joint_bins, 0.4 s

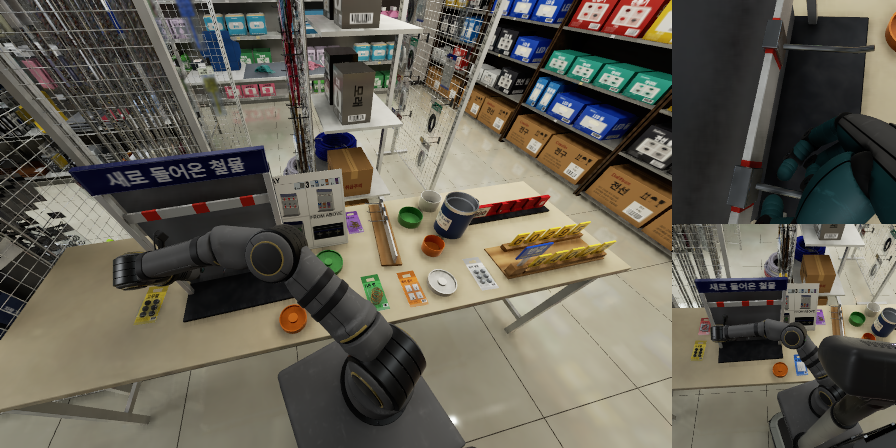R joints -18 58 48 68 -73 72 -147, 546 333 183, 78 26 -56, -28 -66 -70, 7, tips 15 23 91, 17 50 91, 6 37 56. Torso joints 572. Base. Camera 11 123 764, 61 -32 -73, -46 -89 0

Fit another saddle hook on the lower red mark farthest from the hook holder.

132 120 130 139 130 128 132 28 128 129 128 128 128 128 128 128 132 128 128 128 128
